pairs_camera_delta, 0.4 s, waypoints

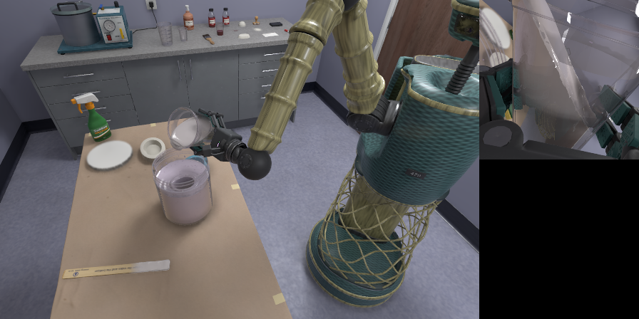R -121 -93 824, -69 -45 57, 37 -89 -26, 97. Camera 787, 1 -74 -67

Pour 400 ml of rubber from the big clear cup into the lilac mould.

position x=+1 y=-1 z=+0 rotation rx=+1.7 ry=+0.9 rz=-1.0 grip=-4
